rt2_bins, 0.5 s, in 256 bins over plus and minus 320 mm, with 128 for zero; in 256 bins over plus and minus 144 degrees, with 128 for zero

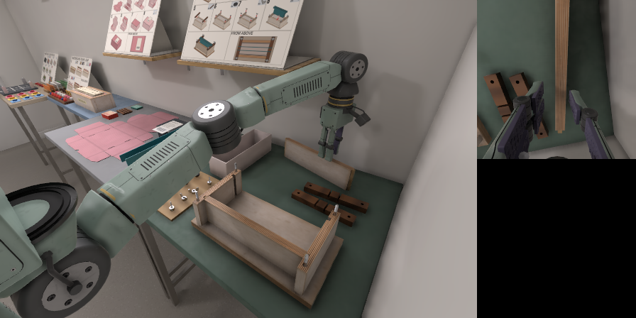R 884 -185 109, 0 0 -100, 96 -27 0, 36. Base. Camera 252 -349 478, 64 55 -54, 62 -78 -5

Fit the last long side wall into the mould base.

0 128 128 115 128 128 128 178 128 128 128
